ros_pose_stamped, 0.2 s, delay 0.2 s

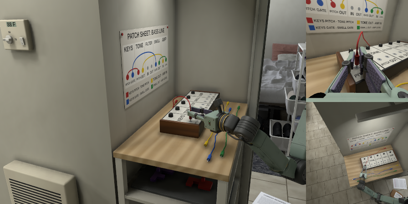R 477 484 95, 99 11 -5, 11 -99 1, 11. Base. Camera -280 1149 484, 80 -50 -32, -54 -84 -3
pose: {position: {x: 0.4774, y: 0.4836, z: 0.0952}, orientation: {x: -0.723, y: -0.043, z: -0.688, w: 0.036}}
gripper: {position: 0.0111}
base: {forward: 0.0000, left: 0.0000, turn_left: 0.000}

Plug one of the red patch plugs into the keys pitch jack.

pose: {position: {x: 0.4777, y: 0.4838, z: 0.0899}, orientation: {x: -0.724, y: -0.043, z: -0.688, w: 0.035}}
gripper: {position: 0.0002}
base: {forward: -0.0001, left: 0.0002, turn_left: 0.000}
